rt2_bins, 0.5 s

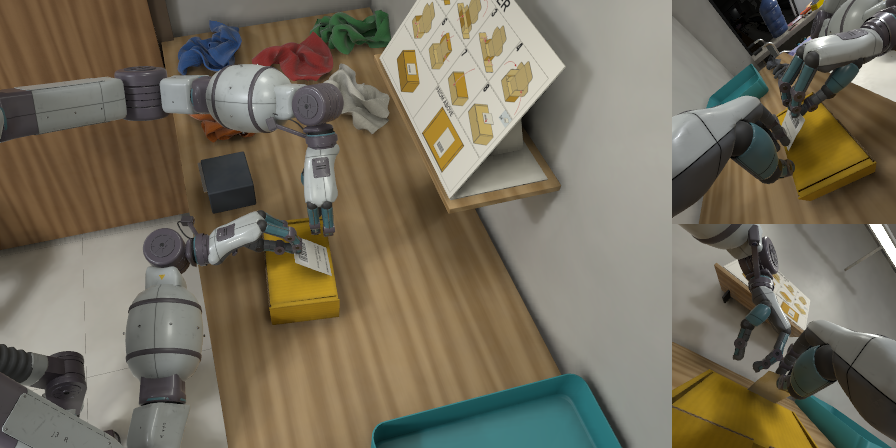R 696 14 141, 81 -14 -57, 56 -9 82, 0, tips 21 49 153, 29 65 154, 6 67 154. L 768 72 134, 0 -1 -100, 11 99 -1, 26, tips 21 -35 153, 30 -81 155, 6 -81 155. Base. Camera 571 -813 1239, 16 61 -78, 96 -26 0

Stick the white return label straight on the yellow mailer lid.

0 115 129 106 128 128 127 255 128 128 128 128 128 128 128 128 128 122 110 123 128 132 126 199 128 128 128 128 128 128 128 128 128 128 128 128
